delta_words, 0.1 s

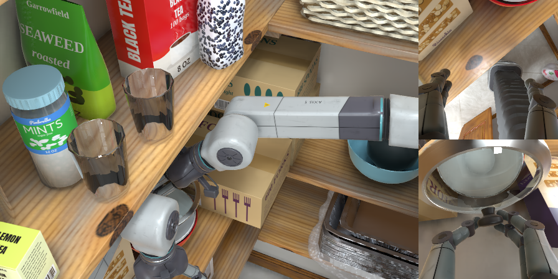R -150 760 662, -72 67 21, -37 -11 -93, 23, tips 0 -20 144, 12 23 146, -12 17 145. L -113 838 450, 0 100 0, 94 0 33, 126, tips 0 75 145, 12 -74 147, -12 -74 147. Camera 1877, -3 70 72, 100 4 0

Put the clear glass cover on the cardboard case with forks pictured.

R up 1 close 15t500510497i500488497m500495499 L right 0 tipaway 0
